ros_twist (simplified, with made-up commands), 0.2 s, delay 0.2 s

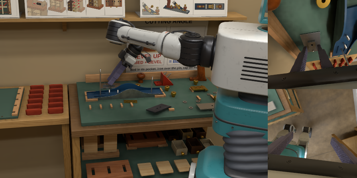R 269 -200 302, 0 0 -100, 0 -100 0, 128. L 395 634 48, -23 53 -82, -92 -39 0, 34. Base. Camera -977 162 682, 88 23 -42, 27 -96 4

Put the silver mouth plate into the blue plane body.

right_twist: {linear: {x: 0.000, y: 0.000, z: 0.000}, angular: {x: 0.00, y: 0.00, z: 0.00}}
right_gripper: {position: 0.128}
left_twist: {linear: {x: -0.003, y: 0.007, z: -0.008}, angular: {x: 0.00, y: 0.00, z: 0.00}}
left_gripper: {position: 0.034}
cmd_vel: {linear: {x: 0.000, y: 0.000}, angular: {z: 0.00}}
